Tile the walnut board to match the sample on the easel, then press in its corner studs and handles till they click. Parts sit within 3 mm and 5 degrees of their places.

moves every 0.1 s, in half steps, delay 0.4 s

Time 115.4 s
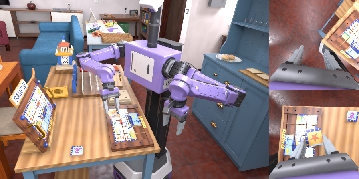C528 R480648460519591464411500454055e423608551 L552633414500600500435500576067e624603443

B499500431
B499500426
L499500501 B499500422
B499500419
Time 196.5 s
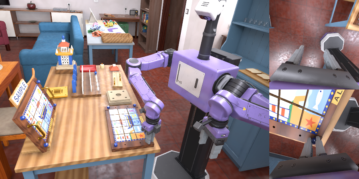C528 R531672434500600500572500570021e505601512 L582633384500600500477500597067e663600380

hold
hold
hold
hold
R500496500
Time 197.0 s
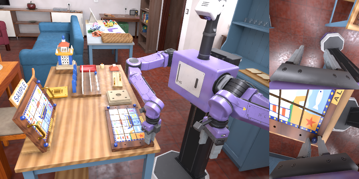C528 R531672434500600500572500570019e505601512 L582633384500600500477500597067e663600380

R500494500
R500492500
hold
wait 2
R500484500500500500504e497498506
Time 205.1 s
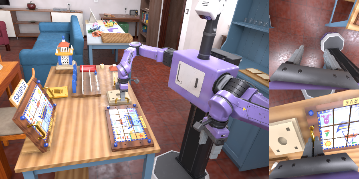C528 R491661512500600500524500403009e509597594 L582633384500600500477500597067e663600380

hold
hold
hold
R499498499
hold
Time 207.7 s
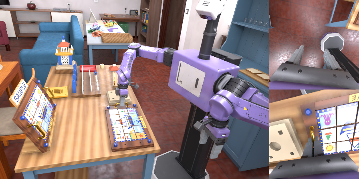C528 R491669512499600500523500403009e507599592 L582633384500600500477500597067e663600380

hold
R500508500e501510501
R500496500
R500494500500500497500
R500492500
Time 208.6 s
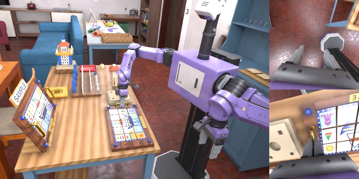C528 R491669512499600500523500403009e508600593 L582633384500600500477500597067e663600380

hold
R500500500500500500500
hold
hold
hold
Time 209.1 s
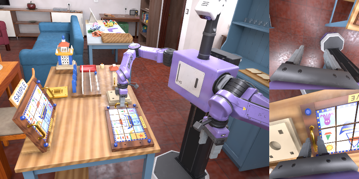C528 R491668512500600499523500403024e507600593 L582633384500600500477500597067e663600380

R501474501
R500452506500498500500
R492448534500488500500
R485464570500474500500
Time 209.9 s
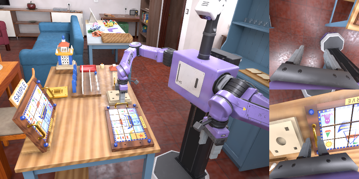C528 R490661514500600499527500404024e509598595 L582633384500600500477500597067e663600380

R467500649501430501500
R467500649501430501500e591496547
R468502650501430501500e581496537
R467502652503430500500
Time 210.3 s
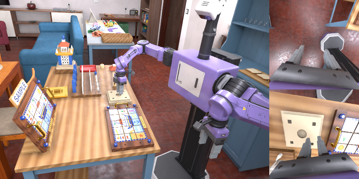C528 R485659537500600499556499417024e523596609 L582633385500600500477500597067e663600380

R467504652503430500500
R467504649501430501500
R471506639501434501500
R472508626501438501500
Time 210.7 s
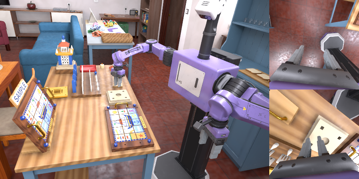C528 R479659563500600499585500448024e540596618 L582633384500600500477500597067e663600380

R478512604503448500500
R481514579503458500500
R489510545501474501500
R495506520
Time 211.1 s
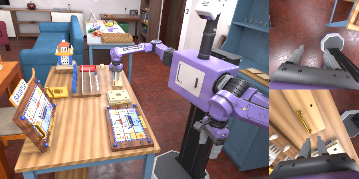C528 R473660589500600499599500487024e550597621 L582633384500600500477500597067e663600380

R499500504
hold
hold
R500518497501500499500
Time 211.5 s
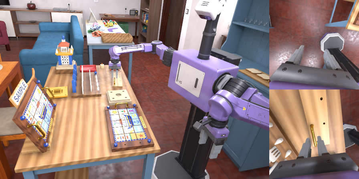C528 R470662602500600499599500510024e551598622 L582633384500600500477500597067e663600380

R500536494
R500544494
R500538497
R500524500
hold
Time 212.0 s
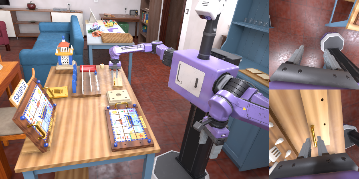C528 R470663602500600500599500511024e551599622 L582633384500600500477500597067e663600380

hold
hold
R500500500500500500476
hold
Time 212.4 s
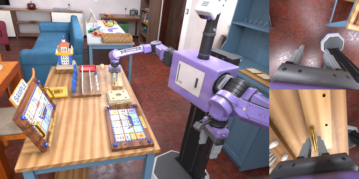C528 R470669601500600500599500511024e550599621 L582633384500600500477500597067e663600380

hold
hold
R500494500
R500470500
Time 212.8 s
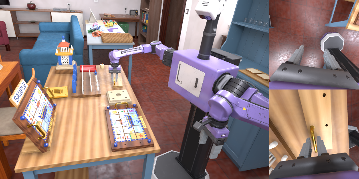C528 R470670601500600500599500511009e550599621 L582633384500600500477500597067e663600380

R501442493500502500500
R508436463500508500500
R517448428500516500500
R527468386500524500500
R532478361500530500500
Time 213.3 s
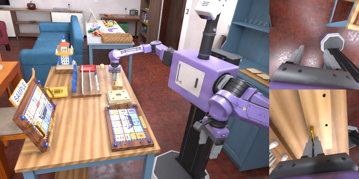C528 R470669601500600500599500511009e550599621 L582633384500600500477500597067e663600380

R534486347500536500500
R536488340499538499500
R537492338499540499500
R537492338499540499500
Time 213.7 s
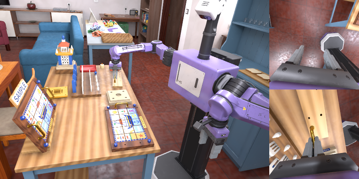C528 R472659591500600500600500503009e550597621 L582633384500600500477500597067e663600380

R536494340499540499500
R536494340499540499500
R536496340497540500500
R537496338499540501500
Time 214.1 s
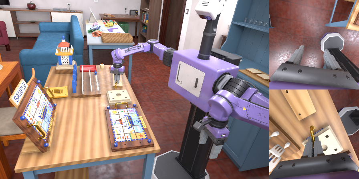C528 R479657564500600501598500480009e541596619 L582633384500600500477500597067e663600380

R537496338499540501500
R537498338500540500500e392498384
R534498338499540499500e402498371
R534498338497540500500e416498360
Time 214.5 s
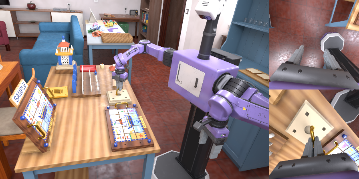C528 R485656536500600501590500457009e524596609 L582633384500600500477500597067e663600380

R534498338497540500500e431494353
R537500338499540501500e445492347
R536500337499540501500e462488338
R536500337499542501500e478488339
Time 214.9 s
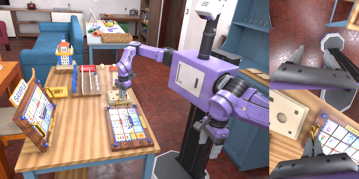C528 R492656508500600501577501437009e505596590 L582633384500600500477500597067e663600380

R536500337497542500500e495488339
R534500338497540500500e510490343
R534502338497538500500e526494344
R534504341499536501500e542498348
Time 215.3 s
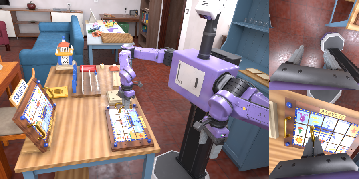C528 R498656480500600501560501420009e495594562 L582633384500600500477500597067e663600380

R532508358497530503500e549506363
R525514382497524503500
R514532425
R504546465
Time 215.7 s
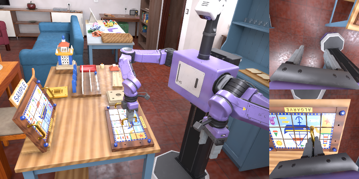C528 R505656451501600501538501408009e496592534 L582633384500600500477500597067e663600380

R498540493
hold
hold
hold
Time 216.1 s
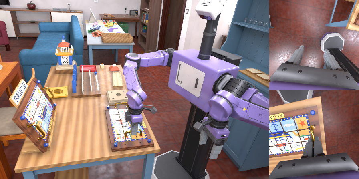C528 R510658430500600501524501403009e504594513 L582633384500600500477500597067e663600380

R499500499
hold
hold
R501506501
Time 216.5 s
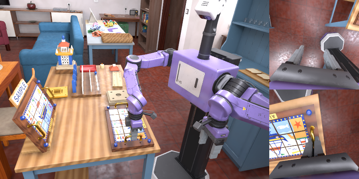C528 R510664429500600500523500403009e505596512 L582633384500600500477500597067e663600380

R501514501
R501520501e500518503
R500522500
R500522500
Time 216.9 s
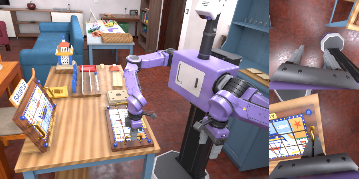C528 R510664429500600500523500403009e505596511 L582633384500600500477500597067e663600380

R500520500
R499516501
hold
hold
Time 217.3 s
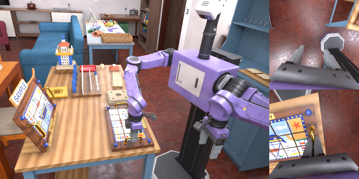C528 R510666429500600500523500403009e505598511 L582633384500600500477500597067e663600380

R500510500
R500516500
R500522500
R500528500
hold
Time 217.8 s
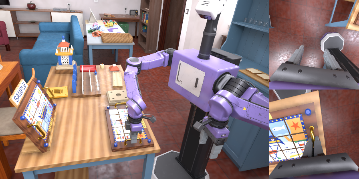C528 R510669429500600500523500403009e505599511 L582633384500600500477500597067e663600380

hold
hold
hold
hold
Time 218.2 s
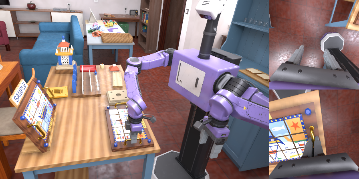C528 R510669429499600499523500403009e505599511 L582633385500600500477500597067e663600380

R501510499
R501498499
R501494499
hold
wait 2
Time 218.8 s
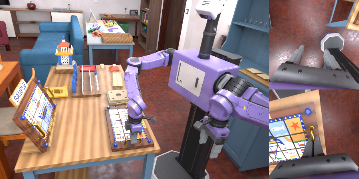C528 R510670429499600499523500403009e505599511 L582633385500600500477500597067e663600380

hold
R501494499500500497515
hold
hold
hold
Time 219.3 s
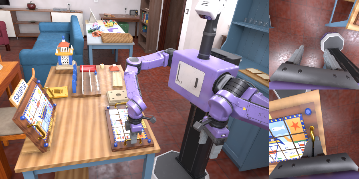C528 R510670429499600500523500403009e505599511 L582633384500600500477500597067e663600380

hold
hold
R500474500500500500540e497492506 L500500500500500500527
R500446500500500500540e496478504
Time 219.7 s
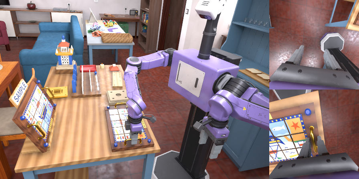C528 R510669429500600500523500403024e505599511 L582633384500600500477500597067e663600380

R503416500500500500540e496462507
R506400500e499448507
R514380497e504434501
R524366495e511426494
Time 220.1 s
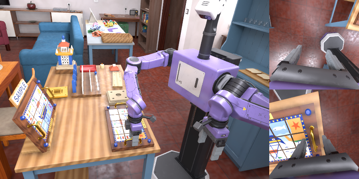C528 R510667429501600500523500403064e505598511 L582633384500600500477500597094e663600380

R537364491e520422488
R544380489e524432487
R547408489e524448484
R542438491e520466486
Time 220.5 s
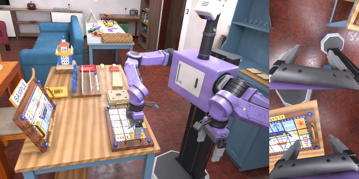C528 R511648428500600500523500403093e505590512 L582633384500600500477500597094e663600380

R528468494
hold
hold
hold
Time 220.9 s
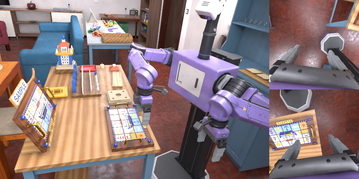C528 R519628427500600500523500403093e508578510 L582633384500600500477500597094e663600380

hold
hold
hold
hold
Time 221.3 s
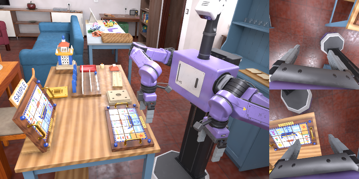C528 R522626426500600500523500403093e510575509 L582633384500600500477500597094e663600380

hold
hold
hold
hold
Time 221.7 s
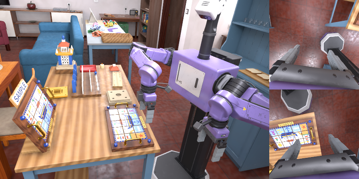C528 R522626426501600500523500403093e510576509 L582633384500600500477500597094e663600380

hold
hold
hold
hold
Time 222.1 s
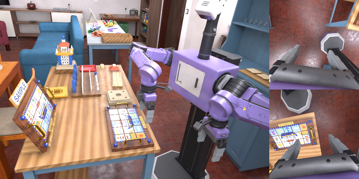C528 R522626426501600500523500403093e510576509 L582633384500600500477500597094e663600380

done
